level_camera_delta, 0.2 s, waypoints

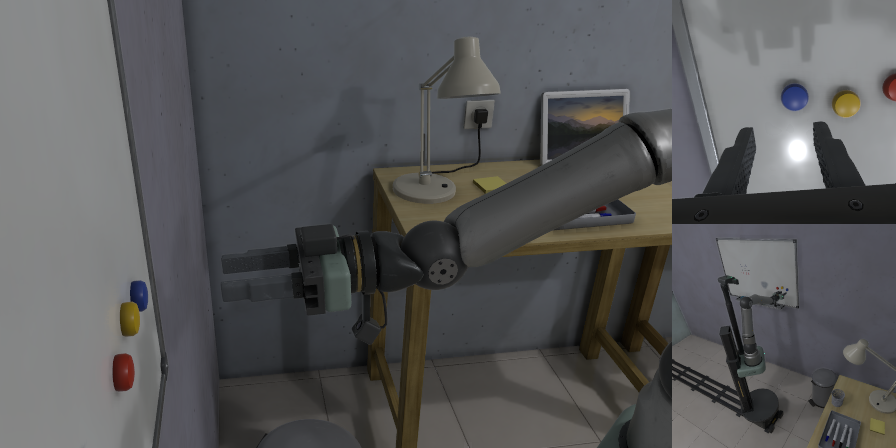R -108 383 596, -99 5 -14, 14 -2 -99, 45. Base. Camera 824, 0 47 88, 100 -1 0

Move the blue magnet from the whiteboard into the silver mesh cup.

R501499490501498505500 B500500500
